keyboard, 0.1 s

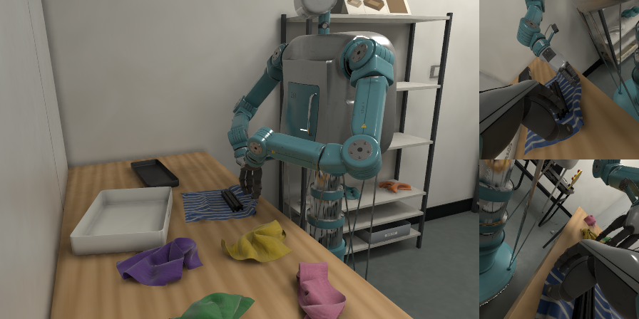R 40 515 1292, 0 100 0, 35 0 -94, 37, tips 15 21 124, 21 73 125, 4 73 125. L 31 450 1132, 0 100 0, 41 0 -91, 35, tips 15 -22 124, 21 -72 125, 4 -72 125. Base. Camera 532, -1 29 96, 100 2 0

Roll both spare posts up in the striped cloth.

R> f1 x2 thumb 0 1 0 middle 0 -2 0 L> x1
